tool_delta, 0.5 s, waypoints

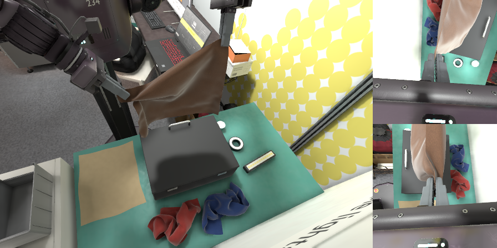R -146 355 344, 62 78 4, 35 -23 -91, 3. L 113 255 447, 0 88 -47, -32 44 84, 2. Base. Camera 848, 5 82 58, 100 -6 0

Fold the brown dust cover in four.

R476529548503524503497 L513461515505494501498 B500500500
